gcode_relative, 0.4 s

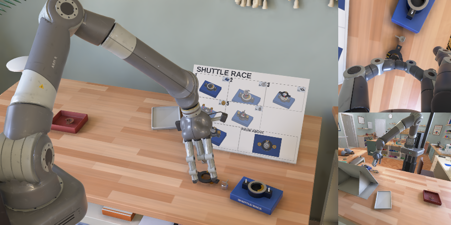R 611 -63 105, 15 -24 -96, -85 -52 -1, 0, tips 0 -11 158, 30 95 176, 0 8 161, -30 98 175. Base. Camera -292 -786 1013, 60 59 -54, 69 -73 -3

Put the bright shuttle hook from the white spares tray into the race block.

G91 G1 X23.2 Y-111.9 Z-4.1 A-0.4 B-0.3 C-15.1 S0.0
